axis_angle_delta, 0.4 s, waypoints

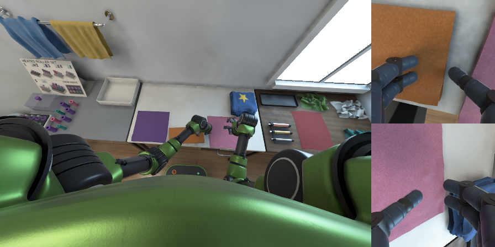R 459 -292 917, 58 9 -81, 81 0 59, 26, tips 0 -22 146, 12 21 147, -12 21 147. L 419 -111 809, -1 10 -100, 8 -99 -10, 39, tips 0 28 146, 12 -27 147, -12 -27 146. Base. Head 3 66. Camera 92 1 1730, 41 2 -91, 5 -100 0

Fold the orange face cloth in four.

right rotation: -0.28 0.50 -0.82 0.1; gripper: 2.6; index: 0.0 0.0 0.0; middle: 0.0 0.0 0.0
left position: -0.1 0.0 -1.3; rotation: 1.00 0.01 0.04 0.6; gripper: 3.8; thumb: 0.0 0.0 0.0; index: 0.0 0.0 0.0; middle: 0.0 0.0 0.0
base: 0.0 0.0 0.0
